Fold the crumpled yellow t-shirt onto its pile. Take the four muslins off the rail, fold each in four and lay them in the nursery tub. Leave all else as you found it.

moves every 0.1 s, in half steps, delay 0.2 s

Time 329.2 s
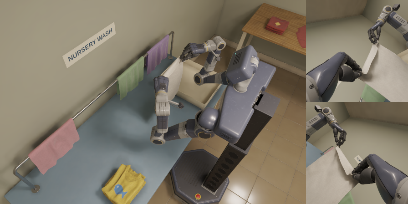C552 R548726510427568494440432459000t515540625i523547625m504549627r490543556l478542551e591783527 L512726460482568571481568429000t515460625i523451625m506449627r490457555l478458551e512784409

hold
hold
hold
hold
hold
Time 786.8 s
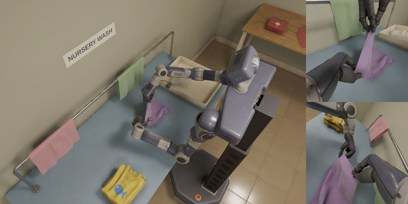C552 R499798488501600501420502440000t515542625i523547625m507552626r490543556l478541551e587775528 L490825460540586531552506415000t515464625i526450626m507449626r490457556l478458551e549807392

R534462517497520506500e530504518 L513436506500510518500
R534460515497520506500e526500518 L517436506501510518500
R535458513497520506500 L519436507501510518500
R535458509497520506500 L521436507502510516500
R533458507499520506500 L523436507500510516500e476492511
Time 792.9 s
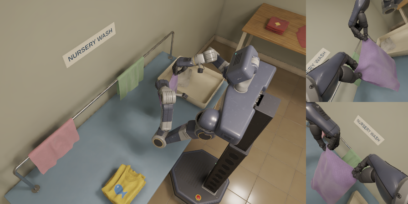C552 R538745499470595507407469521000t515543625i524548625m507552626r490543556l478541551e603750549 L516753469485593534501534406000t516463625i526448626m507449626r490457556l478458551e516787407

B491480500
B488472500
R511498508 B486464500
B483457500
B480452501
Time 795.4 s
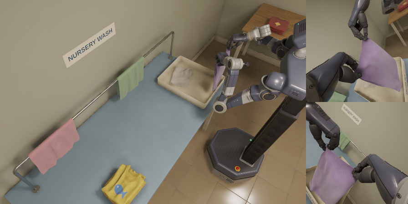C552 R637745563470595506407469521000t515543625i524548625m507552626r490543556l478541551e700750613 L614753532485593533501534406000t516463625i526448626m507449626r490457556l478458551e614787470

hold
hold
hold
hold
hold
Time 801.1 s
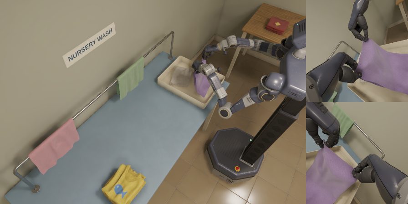C552 R605788587480598505405479523000t515543625i524548625m507552627r490543556l478541551e709771608 L586793554485596525510526404000t516463625i527448626m507449626r490457556l478458551e627798468

R468538538500502498500e484496496 L470536526498498500500
R471540534500502498500 L472536524498498500500
R473540535500500498500 L477538523498498500500
R475542533502498500500 L477540521500498500500
R478544531502496502500 L477542521502498500500
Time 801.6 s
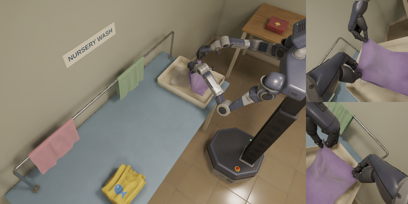C552 R596799596483598504404482524000t515543625i524548625m507552627r490543556l478541551e704771606 L578803563486596522512524404000t516463625i527448626m507449626r490457556l478458551e625796471

R478546529501496504500 L477544517504498501500
R478548529503496506500 L480546515504500501500
R480550528503494506500 L482548516504500501500
R484548526503494505500 L482546514
R491532519 L489530505502500500500
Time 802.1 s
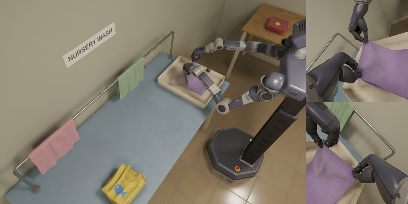C552 R589811603480598503404479520000t515543625i524548625m507552627r490543556l478541551e702774603 L572814570486596524513526404000t516463625i527448626m507449626r490457556l478458551e625795474

hold
hold
hold
hold
R503502505 L499504494
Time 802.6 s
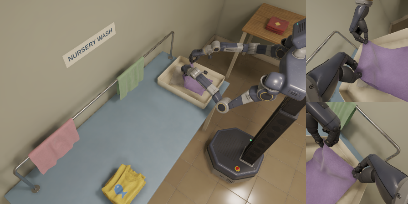C552 R587816606478597504404478517000t515543625i524548625m507552627r490543556l478541551e702775602 L570818572486596525513527405000t516463625i527448626m507449626r490457556l478458551e625795475

hold
R519508495501498504500e518506504 L512508486504500501500
R537516483501494506500e542522502 L528516476506500503500
R545520478503492508500e551534493 L537520469506502503500
R548522476503490510500e554534487 L537520469508502501500
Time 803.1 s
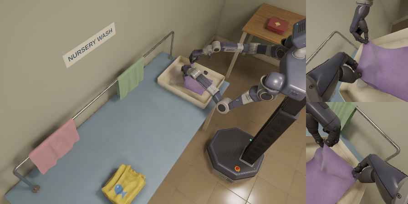C552 R589817604476597503404476516000t515543625i524548625m507552627r490543556l478541551e706777603 L572820571485595527513529405000t516463625i527448626m507449626r490457556l478458551e629798472

R546524476503490508500e553532485 L534522470508502501500
R544524476501490508500e551528485 L532524470508502503500
R544524476501492508500e553526485 L532526470508502503500
R544524476501492508500 L534526472508502501500
R544524474501490510500 L534526470506502501500
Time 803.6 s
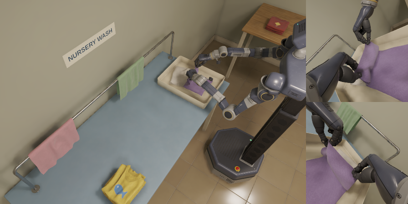C552 R600822597467594502406467507000t515543625i524548625m507552627r490543556l478541551e722786599 L582825564483592534510536407000t516463625i526448626m507449626r490457556l478458551e641805465

R544526474501490510500 L534526470506502503500
R544526474501492508500 L534528472508502501500
R544526476501492508500 L534528472508502501500
R542528475501490508500 L532528472508502501500
R540528475501490508500 L532528474506502501500
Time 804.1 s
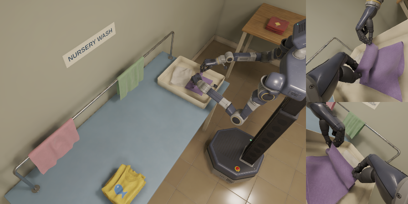C552 R612829590459591499409459499000t515543625i524548625m507552627r490543556l478541551e736790594 L591831558482590541508543410000t516463625i526448626m507449626r490457556l478458551e655809459

R540530475499490510500 L532530474506502503500
R542530475499490510500 L532530474508502503500
R541532477499492508500 L534530476508502501500
R540532477499492508500 L532530476506502501500
R528520486 L521520483504502501500
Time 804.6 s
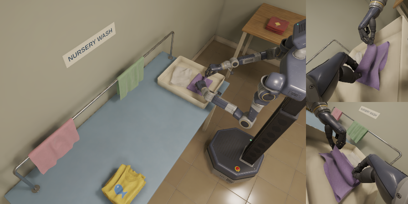C552 R622837583451587495413451491000t515543625i524548625m507552627r490543556l478541551e742778603 L600839552481586547505549413000t516463625i526449626m507449626r490457556l478458551e668810455

hold
R502502498
hold
hold
R496474501501504496500 L498474500498500500500
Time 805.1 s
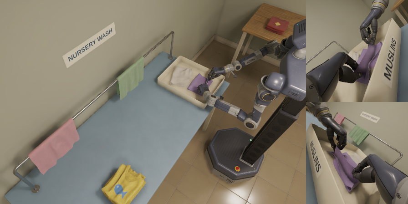C552 R627840581449586493415449489000t515543625i524548625m507552627r490543556l478541551e741774607 L604843549481585549504551414000t516463625i526449626m507449626r490457556l478458551e672810454

R490446503501508494500 L494450503494500499500
R490434501501510494500 L494440503494500499500
R490436503501510492500 L494442499494500499500
R490438503501510492500 L492442497494498499500
R492440503501510492500 L494444499494498499500
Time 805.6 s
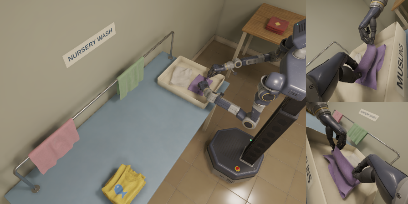C552 R625829581452588496412452494000t515543625i524548625m507552627r490543556l478541551e749793587 L603833550482587546505548412000t516463625i526449626m507449626r490457556l478458551e668810455

R496440499501512492500 L496444499494500499500
R499440496501512494500 L499444496494502499500
R501440494501510494500 L501442490496502499500
R501440490501508494500 L502442488496500499500
R502438488501508496500 L502444486494502499500
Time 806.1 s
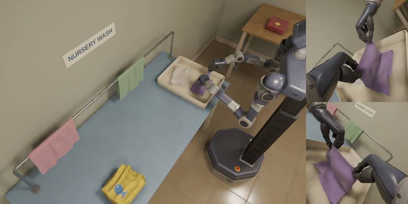C552 R623813581459591501409459503000t515543625i524548625m507553627r490543556l478541551e742799580 L601817550482589541505542410000t516463625i526449626m507449626r490457556l478458551e661810457

R502438486501508496500 L502444486
R504440484501508496500 L502446482496502499500
R504440482501508496500e465480537 L505446480494502499500
R505440480501506496500 L505446480494502499500
R505442478501506494500 L505448478496502499500
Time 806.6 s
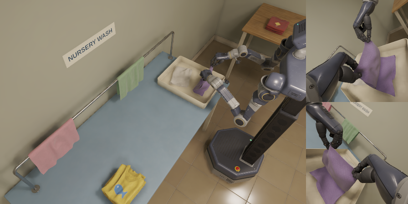C552 R624797578463593503408463510000t515543625i524548625m507553627r490543556l478541551e733797586 L602802546483591537505538408000t516463625i526448626m507449626r490457556l478458551e653809459

R505444478501506496500 L505450477496502499500
R505446477500506498500 L506452475e459486502
R508448473501506496500 L506452473498504500500
R510448469501504496500 L506454469498504500500
R511448467500504498500 L507456467496504499500
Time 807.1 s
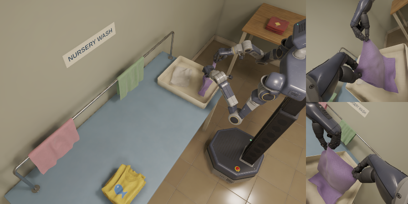C552 R625781572467594505407466516000t515543625i524548625m507553627r490543556l478541551e720789595 L603788541483593534504535406000t516463625i526448626m507449626r490457556l478458551e643806461

R513450465500504498500 L509456465
R513450463501504496500e436450523 L509458463498502500500
R513454463501504496500e437448520 L509462463498504500500
R510472475 L508476475498504500500
hold
